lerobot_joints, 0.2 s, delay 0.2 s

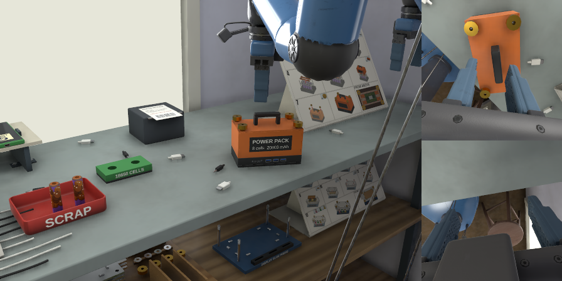R joints 40 2 113 0 -115 -40, 351 -443 188, 0 0 -100, 0 -100 0, 94. L joints -28 6 104 0 -110 -110, 420 39 165, 0 0 -100, 68 -74 0, 40. Torso joints 830. Base. Camera -272 706 417, 75 -56 -36, -60 -80 0
{"right_j1.pos": 40.0, "right_j2.pos": 2.0, "right_j3.pos": 112.7, "right_j4.pos": 0.0, "right_j5.pos": -114.7, "right_j6.pos": -40.0, "right_grip.pos": 100, "left_j1.pos": -27.6, "left_j2.pos": 5.6, "left_j3.pos": 104.1, "left_j4.pos": -0.2, "left_j5.pos": -109.8, "left_j6.pos": -109.8, "left_grip.pos": 42, "t1.pos": 829.8, "forward.pos": 0.0, "left.pos": 0.0, "turn_left.pos": 0.0}

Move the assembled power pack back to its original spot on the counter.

{"right_j1.pos": 40.0, "right_j2.pos": 2.0, "right_j3.pos": 112.8, "right_j4.pos": 0.0, "right_j5.pos": -114.7, "right_j6.pos": -40.0, "right_grip.pos": 100, "left_j1.pos": -30.2, "left_j2.pos": 6.6, "left_j3.pos": 101.1, "left_j4.pos": -0.3, "left_j5.pos": -108.0, "left_j6.pos": -89.5, "left_grip.pos": 42, "t1.pos": 829.8, "forward.pos": 0.1, "left.pos": -0.1, "turn_left.pos": 0.0}
